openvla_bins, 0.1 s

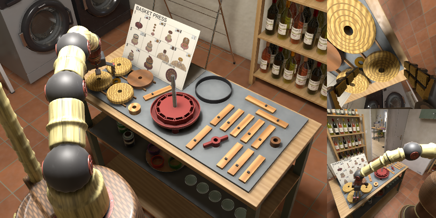R -317 -147 1941, -2 50 87, -95 27 -18, 132. Base. Camera 1315, -7 -70 -71

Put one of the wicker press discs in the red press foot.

128 131 131 128 128 128 255 128 128 128
